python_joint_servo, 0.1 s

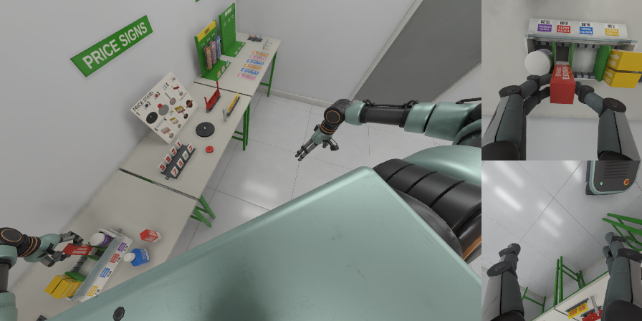R joints -31 88 105 79 -60 -73, 358 -508 290, 0 0 -100, 0 100 0, 126, tips 0 -75 146, 12 74 147, -12 74 147. L joints 11 43 59 43 -78 -66, 423 583 168, 0 0 -100, -70 71 0, 28, tips 0 24 145, 12 -22 147, -12 -22 146. Torso joints 945. Base. Camera 114 -28 911, 46 -21 -86, -42 -91 0
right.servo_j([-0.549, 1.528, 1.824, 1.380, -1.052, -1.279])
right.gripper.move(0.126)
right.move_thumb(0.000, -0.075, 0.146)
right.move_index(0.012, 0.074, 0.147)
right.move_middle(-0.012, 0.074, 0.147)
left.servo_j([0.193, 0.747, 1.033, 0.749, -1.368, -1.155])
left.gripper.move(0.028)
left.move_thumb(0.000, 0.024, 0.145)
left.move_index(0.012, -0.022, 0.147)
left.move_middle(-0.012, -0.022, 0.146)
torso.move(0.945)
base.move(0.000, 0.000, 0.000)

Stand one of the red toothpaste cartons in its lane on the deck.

right.servo_j([-0.554, 1.533, 1.824, 1.384, -1.047, -1.279])
left.servo_j([0.223, 0.711, 0.956, 0.714, -1.324, -1.191])
left.gripper.move(0.014)
left.move_thumb(0.000, 0.015, 0.143)
left.move_index(0.012, -0.015, 0.145)
left.move_middle(-0.012, -0.015, 0.145)
